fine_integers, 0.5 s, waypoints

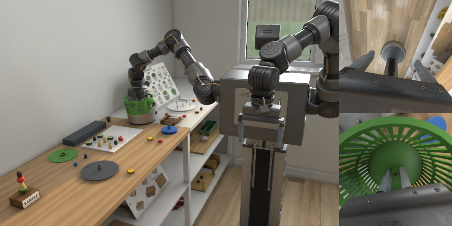R -68 -723 150, 1 0 -100, 4 100 1, 23. L 454 56 301, 0 0 -100, 0 -100 0, 110. Base. Camera 1396 199 743, -84 -42 -34, -43 90 -4
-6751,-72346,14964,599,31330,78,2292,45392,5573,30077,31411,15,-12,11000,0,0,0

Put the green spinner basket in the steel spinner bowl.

-23002,-81017,14972,297,31403,23,23,45420,5575,30093,31416,14,-6,11000,-7,0,2
